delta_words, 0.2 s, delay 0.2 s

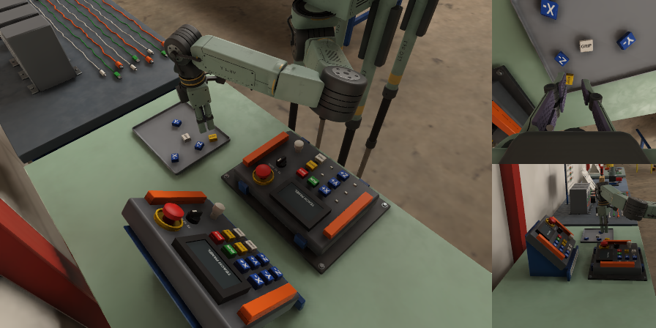R -142 643 689, 5 100 3, -40 0 92, 27. Base. Camera 716, -3 77 63, 100 3 0

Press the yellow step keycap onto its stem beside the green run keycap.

R right 18 down 17 near 7 tipnear 1 cw 8 tipleft 3 B500500500
